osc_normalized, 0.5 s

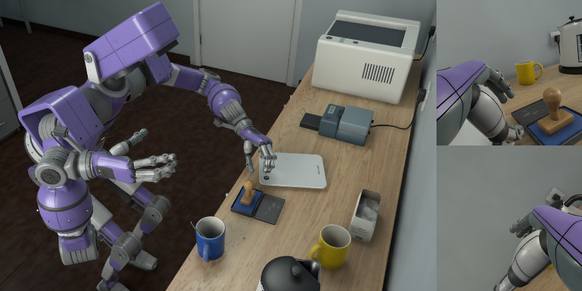R 439 -241 382, 44 90 8, 90 -44 -3, 96, tips 15 -12 123, 21 106 124, 4 106 125, -13 107 122. L 561 114 79, 35 -52 -78, -86 14 -48, 45, tips 15 -17 124, 23 -77 125, 6 -77 125, -10 -40 66. Camera 865 -806 928, -34 71 -62, 90 43 0

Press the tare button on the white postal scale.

[0.000, 0.001, 0.000, 0.000, 0.000, 0.000, -1.00, 0.000, 0.000, 0.000, 0.000, 0.000, 0.000, 0.000, 0.000, 0.000, 0.000, 0.000, 0.000, 0.065, 0.202, -0.122, 0.048, -0.037, 0.025, 0.05, 0.000, 0.000, 0.000, 0.000, 0.000, 0.000, 0.000, 0.000, 0.000, 0.000, 0.000, 0.000]
